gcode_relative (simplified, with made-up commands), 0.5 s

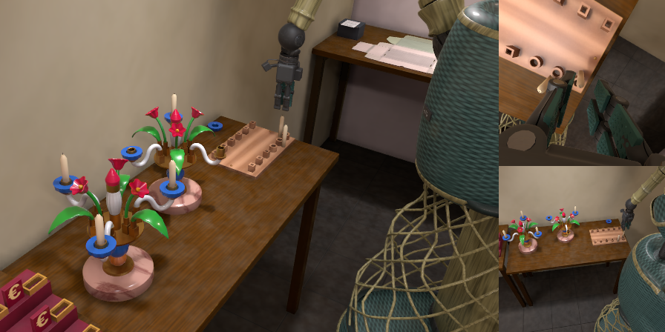R 547 -369 133, 0 0 -100, -31 -95 0, 29. Base. Camera 726 1263 885, -4 -85 -53, -100 0 8

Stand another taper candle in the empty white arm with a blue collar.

G91 G1 X-3.3 Y2.6 Z-56.8 A0.1 B-0.5 C0.0 S29.3
